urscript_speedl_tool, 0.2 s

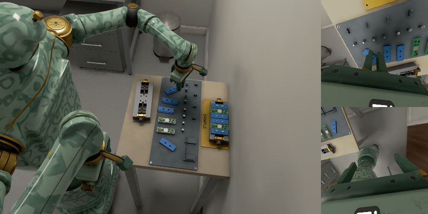R -148 649 228, 0 100 0, -13 0 -99, 110. L 96 884 691, -1 100 0, -57 -1 -82, 12. Base. Camera 1804, 1 83 55, 100 -1 0

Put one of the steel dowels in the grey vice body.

speedl(in_tool([0.000, 0.000, 0.000, 0.00, 0.00, 0.00]), a=5) # right
rq_move(0) # right
speedl(in_tool([0.098, -0.025, 0.031, 0.01, -0.02, -0.33]), a=5) # left
rq_move(227) # left
set_base([0.000, 0.000, 0.00])
